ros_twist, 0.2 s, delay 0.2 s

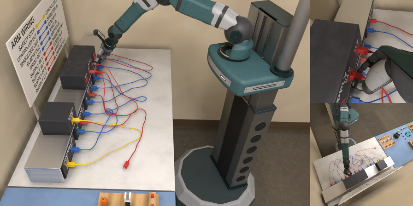R 626 -437 940, 70 20 -69, -34 -76 -56, 10, tips 13 29 123, 15 63 126, 7 45 63. Base. Camera 696 918 1814, -22 -72 -66, -96 28 1

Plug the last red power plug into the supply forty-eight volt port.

twist: {linear: {x: -0.038, y: 0.013, z: 0.015}, angular: {x: 0.00, y: 0.00, z: 0.00}}
gripper: {position: 0.018}
thumb: {thumb_x: 0.000, thumb_y: 0.000, thumb_z: 0.000}
index: {index_x: 0.003, index_y: -0.008, index_z: 0.003}
middle: {middle_x: -0.005, middle_y: 0.000, middle_z: 0.010}
cmd_vel: {linear: {x: 0.000, y: 0.000}, angular: {z: 0.00}}
